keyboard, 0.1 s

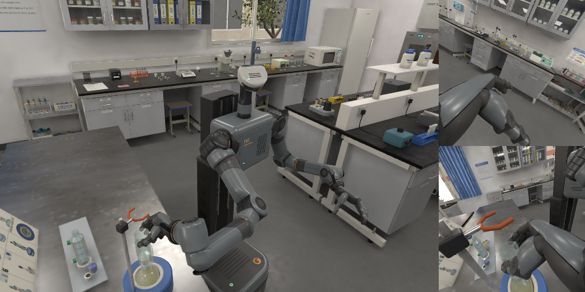R -215 627 596, -75 66 -4, -5 0 100, 39, tips 17 19 124, 26 75 125, 6 74 124, -14 42 57. L 572 768 863, -31 51 -80, -93 1 37, 96, tips 17 13 122, 29 -106 123, 6 -107 125, -18 -107 121. Base. Camera 887, 1 46 89, 100 -3 0

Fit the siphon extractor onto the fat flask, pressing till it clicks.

R> x15
